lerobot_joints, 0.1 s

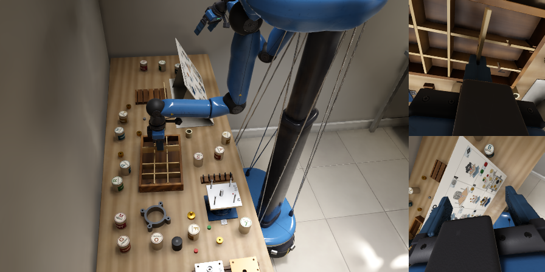R joints -20 14 128 0 -112 20, 511 -59 1199, 47 17 -87, 4 -98 -17, 94. L joints 54 -6 104 0 -100 -5, 259 468 929, -3 -3 -100, 76 -65 0, 4. Torso joints 845. Base. Camera -536 1106 2017, 46 -54 -71, -73 -69 5
{"right_j1.pos": -20.1, "right_j2.pos": 13.8, "right_j3.pos": 128.1, "right_j4.pos": -0.2, "right_j5.pos": -112.0, "right_j6.pos": 20.1, "right_grip.pos": 100, "left_j1.pos": 54.5, "left_j2.pos": -6.2, "left_j3.pos": 104.2, "left_j4.pos": -0.3, "left_j5.pos": -100.1, "left_j6.pos": -5.4, "left_grip.pos": 4, "t1.pos": 845.0, "forward.pos": 0.0, "left.pos": 0.0, "turn_left.pos": 0.0}

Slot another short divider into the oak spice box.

{"right_j1.pos": -20.1, "right_j2.pos": 13.8, "right_j3.pos": 128.2, "right_j4.pos": -0.1, "right_j5.pos": -112.0, "right_j6.pos": 20.1, "right_grip.pos": 100, "left_j1.pos": 54.5, "left_j2.pos": -5.3, "left_j3.pos": 102.2, "left_j4.pos": -0.3, "left_j5.pos": -100.5, "left_j6.pos": -5.4, "left_grip.pos": 0, "t1.pos": 845.0, "forward.pos": 0.1, "left.pos": 0.0, "turn_left.pos": 0.0}
